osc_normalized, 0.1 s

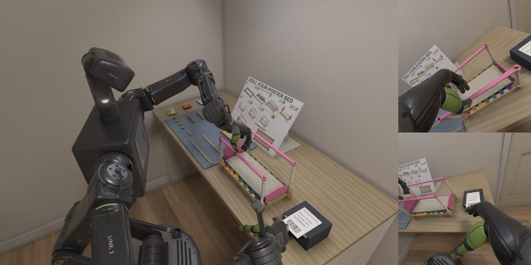R 448 -287 180, -26 71 -66, 97 18 -18, 96, tips 15 -12 123, 21 106 124, 4 106 125, -13 107 122, -28 104 102. L 464 19 227, -2 2 -100, -93 -36 1, 20, tips 15 -30 125, 24 -64 125, 7 -64 126, -10 -40 66, -21 -39 59. Base. Camera 271 -718 839, 4 82 -57, 99 -10 -7

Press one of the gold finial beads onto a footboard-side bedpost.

[0.000, -0.002, -0.001, 0.000, 0.000, 0.000, -1.00, 0.000, 0.000, 0.000, 0.000, 0.000, 0.000, 0.000, 0.000, 0.000, 0.000, 0.000, 0.000, 0.000, 0.000, 0.000, -0.010, 0.054, 0.098, 0.001, 0.000, -0.020, 0.59, 0.000, 0.000, 0.000, 0.000, 0.000, 0.000, 0.000, 0.000, 0.000, 0.000, 0.000, 0.000, 0.000, 0.000, 0.000, 0.000, 0.000, 0.000]
